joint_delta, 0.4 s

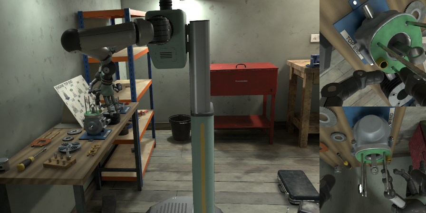R joints 84 60 -103 109 -39 21 -38, 488 -130 228, 0 71 -70, -100 0 0, 100, tips 0 -60 145, 23 102 129, 0 58 147, -23 103 129. L joints 88 25 -109 126 -65 -32 -30, 424 26 175, 31 -20 -93, 76 -54 37, 21, tips 0 45 145, 23 -105 127, 0 6 136, -23 -104 128. Torso joints 832. Base. Camera -113 1534 596, 14 -95 -27, -99 -13 -5

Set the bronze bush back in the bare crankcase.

R500500500500500500500501t500500500i500500500m500500500r500500499 L476496489475523481470501t500501500i500500500m500500500r500500501 B500500500
